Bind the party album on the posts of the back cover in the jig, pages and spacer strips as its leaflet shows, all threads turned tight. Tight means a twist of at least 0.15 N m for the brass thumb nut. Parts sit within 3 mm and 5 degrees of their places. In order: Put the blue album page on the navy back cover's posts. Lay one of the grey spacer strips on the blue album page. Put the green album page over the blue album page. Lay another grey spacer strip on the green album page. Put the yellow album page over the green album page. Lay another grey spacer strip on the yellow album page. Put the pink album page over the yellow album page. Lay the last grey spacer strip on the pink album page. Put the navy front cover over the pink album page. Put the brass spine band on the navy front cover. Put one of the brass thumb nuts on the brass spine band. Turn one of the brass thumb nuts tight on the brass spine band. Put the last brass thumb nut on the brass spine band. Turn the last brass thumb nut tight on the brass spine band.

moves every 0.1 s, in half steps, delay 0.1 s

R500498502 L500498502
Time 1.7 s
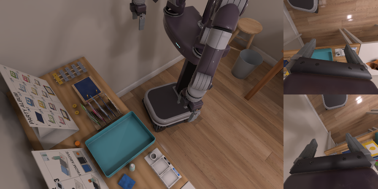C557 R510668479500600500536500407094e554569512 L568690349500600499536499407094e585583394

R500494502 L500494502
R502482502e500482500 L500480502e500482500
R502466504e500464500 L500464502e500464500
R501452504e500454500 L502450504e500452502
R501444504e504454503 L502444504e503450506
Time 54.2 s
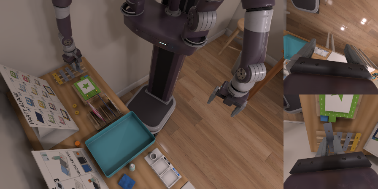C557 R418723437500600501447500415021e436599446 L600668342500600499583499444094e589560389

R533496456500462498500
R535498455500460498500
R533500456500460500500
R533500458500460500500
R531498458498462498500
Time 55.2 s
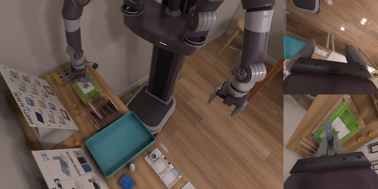C557 R434723414500600501512501401021e449600430 L600668342500600499583499444094e589560389

R531498458498460498500
R531498460500460498500
R529500460500460500500
R529500460498462500500
R526500464498468500500
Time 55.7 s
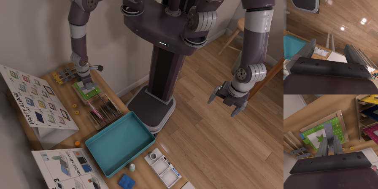C557 R441723403500600501546501411021e456601423 L600668342500600499583500444094e589560389

R521502473500474500500
R514504482500482500500
R507502491500490498500
R504500498
R500500500498498500500
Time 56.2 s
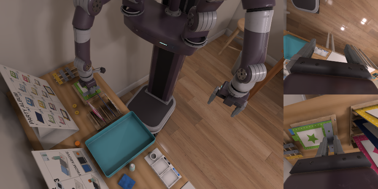C557 R445724397500600501561501421021e460603419 L600668342500600499583500444094e589560389

R500500502
hold
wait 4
R499498504
hold
hold
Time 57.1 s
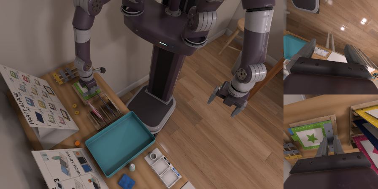C557 R445724397500600500562500421021e460603419 L600668342500600499583500444094e589560389

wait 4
R498504502
R498508502
R500508500
R500504500
R500502502
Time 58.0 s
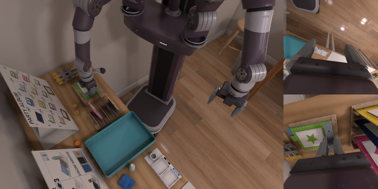C557 R445726397500600500562501421021e460604419 L600668342500600499583500444094e589560389

hold
R501502504
R500504502
R500506502
R498506502
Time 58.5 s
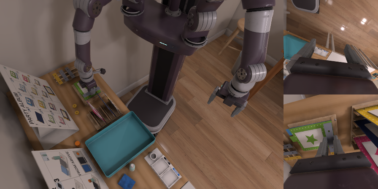C557 R445727397500600501562501421021e460605419 L600668342500600499583500444094e589560389

R496508502
R496508502
R498506502
R502504502
R504502501
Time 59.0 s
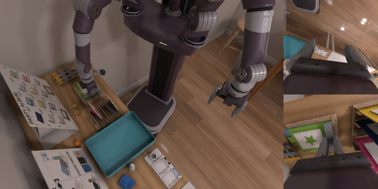C557 R445728397500600500562500421021e459607419 L600668342500600499583500444094e589560389

R504500503
R501500506
R499500506
R498500502
R498500496
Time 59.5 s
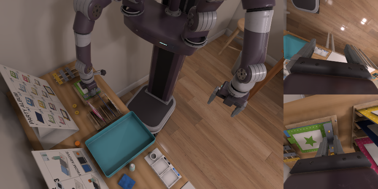C557 R445729397500600500562500421021e460607419 L600668342500600499583500444094e589560389

R498502498
R500502502
R501500504
hold
hold
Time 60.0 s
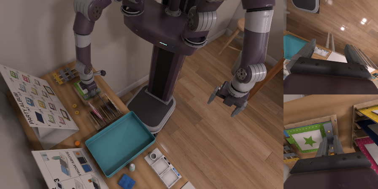C557 R445730397500600500562500421021e460608418 L600668342500600499583500444094e589560389

R499504504
R499510504
R500514502
R498514502
R498508502
R500502502
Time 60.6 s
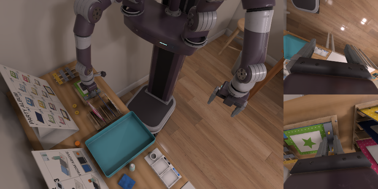C557 R445733397500600501562501421021e459611418 L600668342500600499583500444094e589560389

R500500502
hold
hold
R500498502500500500511
hold
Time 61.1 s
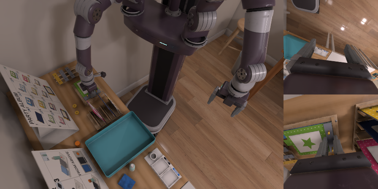C557 R445733397500600500562500421023e459611418 L600668342500600499583500444094e589560389

hold
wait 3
R498490502500500500503
R500480502500502500508
R500460500496504502500
R502442498491508505500
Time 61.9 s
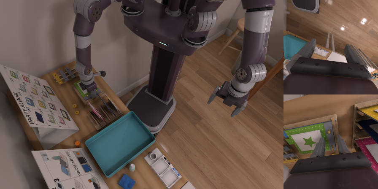C557 R445730397500600500561501421040e459609418 L600668342500600500583500444094e589560389

R505424493483514508500
R509418491479518509500
R512416486477518509500
R514422484477516509503e536434532 Le500498498
R522426481475514511500
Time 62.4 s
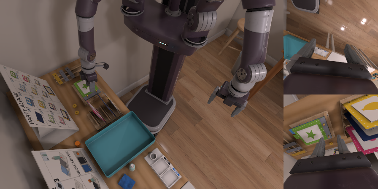C557 R447709394489598482550490414043e466588424 L600668342500600499583499444094e589560389

R537426475474510515500
R552434465476502521500
R567452457485496528500
R577472454492492533500
R583488453497488537500
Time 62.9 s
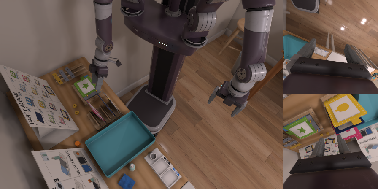C557 R459695385472590467550484415043e480577425 L600668342500600499583499444094e589560389

R581496454498486534500
R570500461500488530500
R553502471499490524500
R532506482498494516500
R515506490499498508500
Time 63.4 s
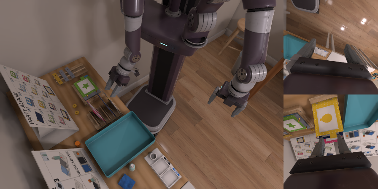C557 R477695375452580463561499421043e503582416 L600668342500600499583500444094e589560389

R503504494
hold
hold
hold
hold
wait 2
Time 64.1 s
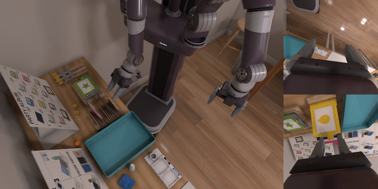C557 R478696373451579463561500421043e506584415 L600668342500600499583500444094e589560389

R498504502498498500497
R496508502498498502495
R492514501
R490516497
R489516495498500500500
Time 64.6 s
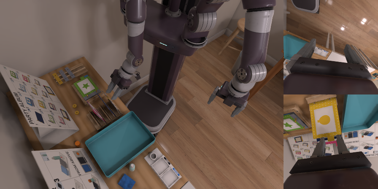C557 R477698373450578462562501421038e506586414 L600668342500600499583500444094e589560389

R492512497
R494508499
R496504501
R498502500
R498500502
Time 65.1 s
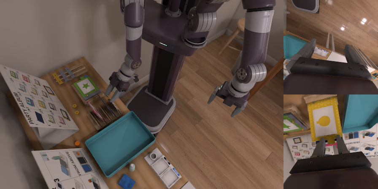C557 R475701372450578461561500421038e504590412 L600668342500600499583500444094e589560389

hold
hold
hold
R500498502500500500462
hold
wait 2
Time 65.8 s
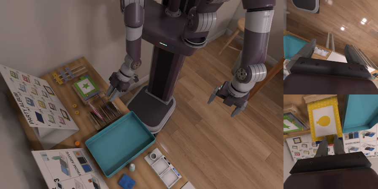C557 R475701371450578461562500421023e504590412 L600668342500600499583500444094e589560389

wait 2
R496490502
R494478501
R492460497
R489448495
R480440503
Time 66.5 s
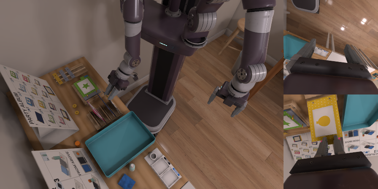C557 R474696371450578461562500421023e503586414 L600668342500600500583500444094e589560389

R472442516
R458454538
R447466557
R435476573500502500500
R431484579500504498500
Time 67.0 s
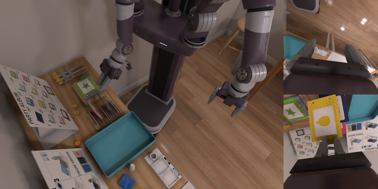C557 R464684379451578461562500421023e497574422 L600668342500600500583500444094e589560389

R435490573497508494500
R441494562497512488500
R446496551494520485500
R451500542493524479500
R456504536493528477500
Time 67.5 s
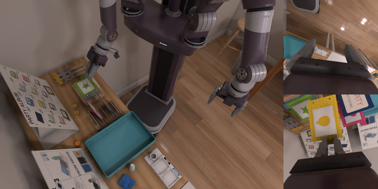C557 R449682395454581463553491415023e483569431 L600668342500600500583500444094e589560389

R456506534491528475500
R458508534493530475500
R460508535495530474500
R462510535495530474500
R464512535497528474500
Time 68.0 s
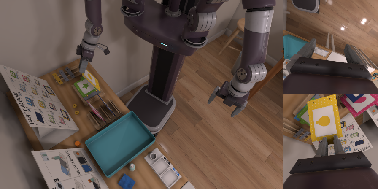C557 R437685404466589469522475406023e470568440 L600668342500600499583500444094e589560389

R464514535499530474500
R468516532503530475500
R471518526507528477500
R474522519511528476500
R476526517513528476500
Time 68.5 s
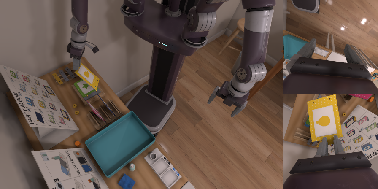C557 R429689410480596480492477403023e461571443 L600668342500600499583500444094e589560389

R480530517513528476500
R484532518507526475500
R486534520500526472500e448534501 Le500502500
R489534522496524470500
R491536523494524469500
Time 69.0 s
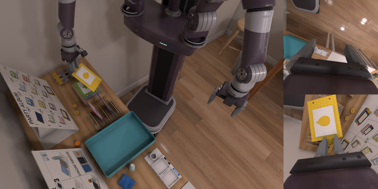C557 R425698415501599487465488407023e450580442 L600668342500600500583500444094e589560389

R493536525492524471500
R498536529490524471500
R500538530489524473500
R502538530489526473500
R506538530487526473500
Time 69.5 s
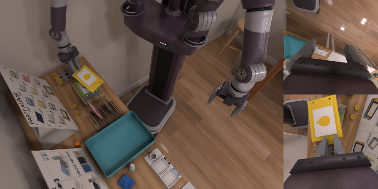C557 R424707421520595478445492417023e440589448 L600668342500600499583500444094e589560389

R510540529487524473500
R513538527485524474500
R515536526485524476500
R515534522487522479500
R512530519490518485500
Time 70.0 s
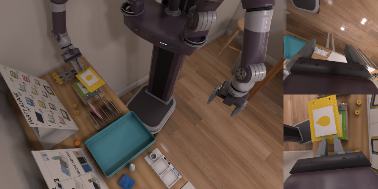C557 R427718427535585460427498432023e431603458 L600668342500600499583500444094e589560389

R510522513493512491500
R507514507495508495500
R504508503
R502504502
hold
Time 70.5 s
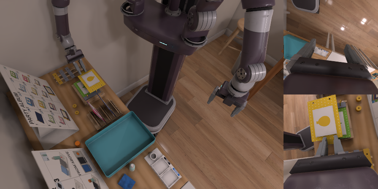C557 R428723429537580453421500438023e428611462 L600668342500600499583500444094e589560389

R502500502
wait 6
R502498500
hold
hold
hold
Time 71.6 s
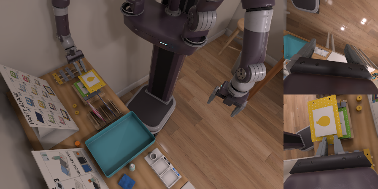C557 R428723429537580453422500438023e428611462 L600668342500600499583499444094e589560389

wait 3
R496498497
R489500491
R480504484500500498500
R473506479
R471506477498500500500
R475504481
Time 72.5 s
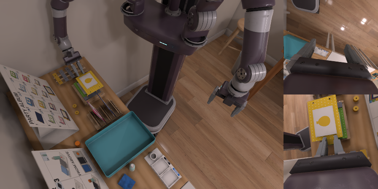C557 R424724426538580453422501438023e427614461 L600668342500600499583500444094e589560389

R485500490
R494500497
hold
R500500500
R500502500
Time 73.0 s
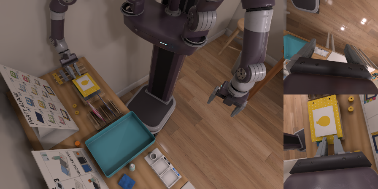C557 R421725423538580453422500438023e427617460 L600668342500600499583499444094e589560389

R502504502
R502506502
R500508502
R498508502
R498508502
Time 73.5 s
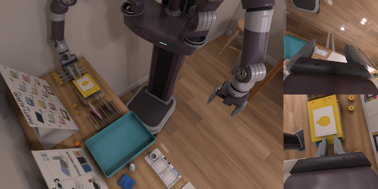C557 R421726423538580453422500438023e427618459 L600668342500600499583500444094e589560389

R500506502
R504504501
R506502501
R508500501
R504500503
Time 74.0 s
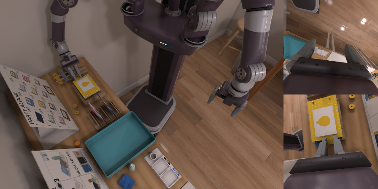C557 R421728423537580453422500438023e427620459 L600668342500600499583499444094e589560389

R499500504
R498500500
R499500496
R500502498
R500502502
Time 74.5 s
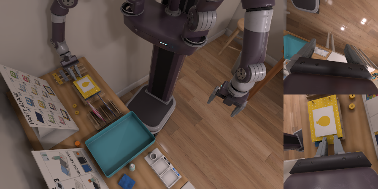C557 R421729423538580453422500438023e427620459 L600668342500600499583499444094e589560389

R501502504
hold
R502498502
hold
hold
R500500502
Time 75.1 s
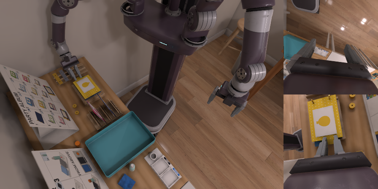C557 R421729423537580453422500438023e427621459 L600668342500600499583499444094e589560389

R500504502
R500506502
R502506500
hold
hold
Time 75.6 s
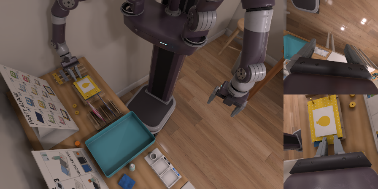C557 R421731423538580453422500438023e427623459 L600668342500600499583499444094e589560389

R500498502
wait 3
R502498500500500500510
R502498500500500500509
hold
hold
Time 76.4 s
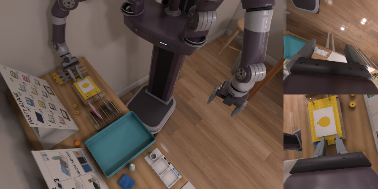C557 R421731423538580453422500438032e427623459 L600668342500600499583499444094e589560389

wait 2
R499494504
R497488508
R492484513504500501500
R488484518511498505500
R481490523517496508500
R479498527524496511500
